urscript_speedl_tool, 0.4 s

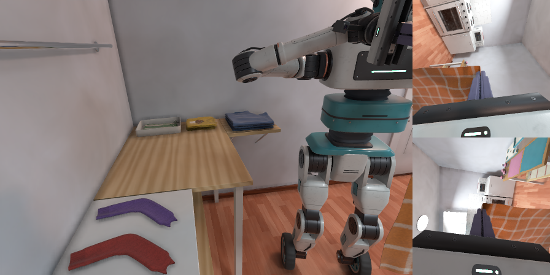R 391 16 361, -1 13 -99, 3 99 13, 2. L 658 16 311, -35 14 -93, -3 -99 -13, 2. Base. Camera 1322, -2 40 92, 100 6 0

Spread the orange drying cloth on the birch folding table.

speedl(in_tool([0.000, 0.000, 0.000, 0.00, 0.00, 0.00]), a=5) # right
rq_move(255) # right
speedl(in_tool([0.000, 0.000, 0.000, 0.00, 0.00, 0.00]), a=5) # left
rq_move(255) # left
set_base([-0.295, 0.000, 0.000])
